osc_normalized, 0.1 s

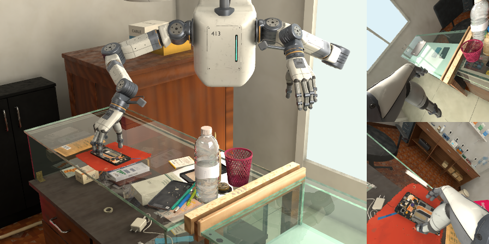R 448 -399 34, 3 -1 -100, 76 -65 2, 75, tips 15 2 125, 24 92 126, 7 91 125, -10 40 65, -21 39 59. L 451 232 214, 0 0 -100, -97 -25 0, 96, tips 15 12 123, 21 -106 124, 4 -106 125, -13 -107 122, -28 -104 102. Camera 1953 12 738, -92 -9 -37, -9 100 -3

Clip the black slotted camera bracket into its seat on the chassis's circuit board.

[0.000, 0.000, 0.007, 0.000, 0.000, 0.000, -0.57, 0.000, 0.000, 0.000, 0.000, 0.000, 0.000, 0.000, 0.000, 0.000, 0.000, 0.000, 0.000, 0.000, 0.000, 0.000, 0.000, 0.000, 0.000, 0.000, 0.000, 0.000, -1.00, 0.000, 0.000, 0.000, 0.000, 0.000, 0.000, 0.000, 0.000, 0.000, 0.000, 0.000, 0.000, 0.000, 0.000, 0.000]
